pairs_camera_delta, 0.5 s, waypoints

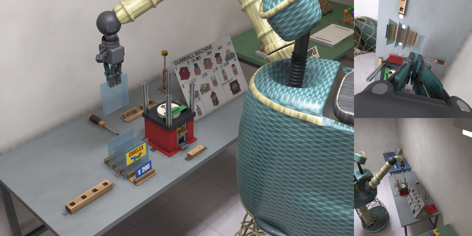R -239 -141 1724, 0 83 56, -72 -39 58, 2. Base. Camera 1191, 0 -83 -55

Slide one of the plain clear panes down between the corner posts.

position x=+60 y=-100 z=+6 rotation rx=-0.1 ry=+0.5 rz=-0.6 grip=-2 | base forward=+0 left=+0 turn_left=+0.0
